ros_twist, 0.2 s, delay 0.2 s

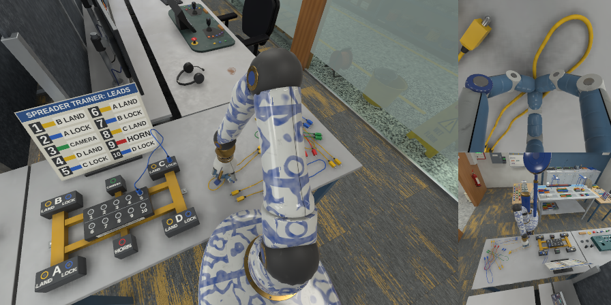R 426 51 813, 0 1 -100, 87 49 0, 0, tips 0 -7 133, 7 4 133, -8 5 133. Base. Camera 10 134 1584, 56 -13 -81, -23 -97 0

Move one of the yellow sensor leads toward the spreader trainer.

twist: {linear: {x: 0.002, y: 0.001, z: 0.090}, angular: {x: 0.00, y: 0.00, z: 0.00}}
gripper: {position: 0.000}
thumb: {thumb_x: 0.000, thumb_y: 0.000, thumb_z: 0.000}
index: {index_x: 0.000, index_y: 0.000, index_z: 0.000}
middle: {middle_x: 0.000, middle_y: 0.000, middle_z: 0.000}
cmd_vel: {linear: {x: 0.000, y: 0.000}, angular: {z: 0.00}}
